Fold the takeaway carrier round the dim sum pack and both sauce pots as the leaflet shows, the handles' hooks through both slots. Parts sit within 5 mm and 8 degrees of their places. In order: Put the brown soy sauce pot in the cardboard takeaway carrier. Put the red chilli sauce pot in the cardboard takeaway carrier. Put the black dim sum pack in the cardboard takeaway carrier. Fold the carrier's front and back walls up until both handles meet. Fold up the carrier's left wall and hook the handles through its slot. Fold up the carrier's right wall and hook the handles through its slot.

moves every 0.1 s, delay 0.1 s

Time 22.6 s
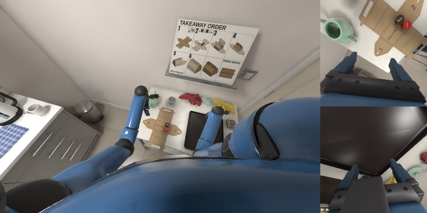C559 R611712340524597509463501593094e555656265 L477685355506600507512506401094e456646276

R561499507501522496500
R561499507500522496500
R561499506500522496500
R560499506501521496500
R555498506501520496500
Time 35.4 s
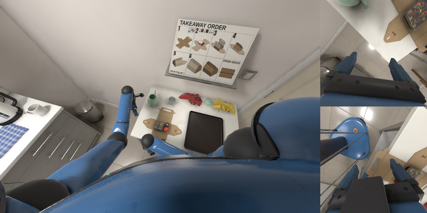C559 R484713290499600505465495594094e558656256 L450698360502600495535495406094e447642283

R500499500 B500501498
B501504489
B502508475
B504512462
B505516452
R499500500 B506519443
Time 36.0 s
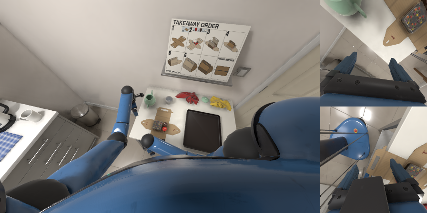C559 R483713290498600505466495594094e557656256 L450698360502600495535495406094e447642283

B506521435
B507523430
B507524427
B507524427
B507523429
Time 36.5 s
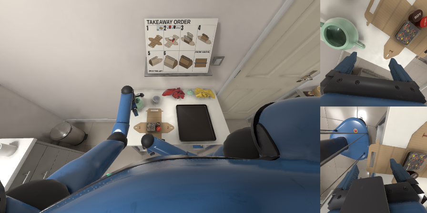C559 R484713290498600505466495594094e558656256 L450698360502600495535495406094e447642283

B507521433
B506519440
B505516450
B503513461
B502509473
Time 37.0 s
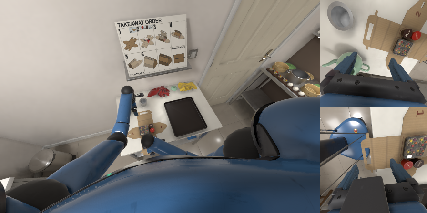C559 R484713290499600505466495594094e558656255 L450698360502600495535495406094e448642283

B501505485
hold
hold
hold
hold
